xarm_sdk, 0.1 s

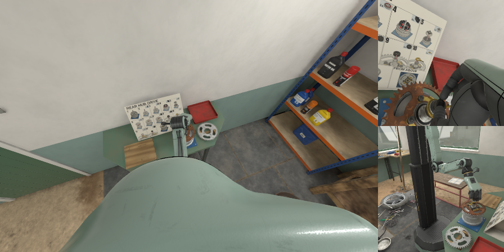R 584 -99 203, -1 -1 -100, 87 -50 0, 7, tips 23 37 129, 24 72 131, 8 52 81, -13 50 71. Base. Head -14 58. Camera 97 -17 993, 52 -13 -84, -24 -97 0
arm.set_servo_cartesian([584.5, -98.8, 203.2, -179.7, 0.6, 60.3])
arm.set_gripper_position(49)
arm.move_thumb(22.7, 36.6, 128.6)
arm.move_index(23.9, 72.5, 130.6)
arm.move_middle(8.3, 52.3, 81.0)
arm.move_ring(-13.5, 50.1, 71.3)
base.move(0.0, 0.0, 0.0)
head.move(-13.9, 57.7)

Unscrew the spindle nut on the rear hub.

arm.set_servo_cartesian([585.4, -99.9, 202.1, -179.7, 0.1, 75.8])
arm.set_gripper_position(0)
arm.move_thumb(22.8, 44.6, 125.1)
arm.move_index(25.0, 65.0, 127.1)
arm.move_middle(8.3, 53.3, 78.5)
arm.move_ring(-13.5, 50.8, 69.8)
base.move(-0.1, 0.0, 0.0)
